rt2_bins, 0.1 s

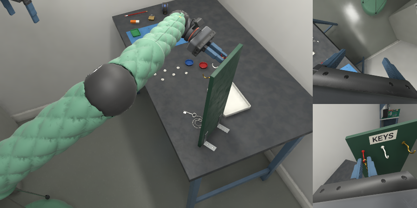R 862 -726 419, -19 -92 -33, -98 20 0, 15. L 641 -35 551, 0 0 -100, 0 100 0, 110. Camera 162 -852 1063, 51 31 -80, 46 -89 -5

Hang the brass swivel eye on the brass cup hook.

0 128 129 129 142 125 128 237 128 128 128 128 128 128 0
